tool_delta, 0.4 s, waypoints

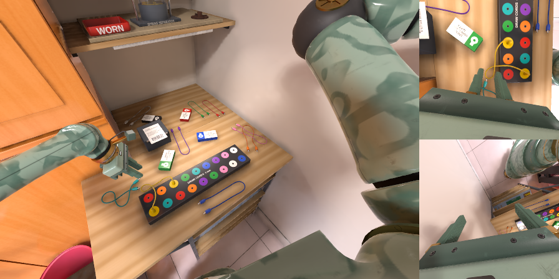R 432 211 165, 0 100 0, -94 0 -34, 110. L -252 485 303, 35 93 13, 34 0 -94, 26. Base. Head -20 47. Camera 591, 0 73 68, 100 0 0

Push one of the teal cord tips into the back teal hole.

R500500500500500500500 L461484504523536463500
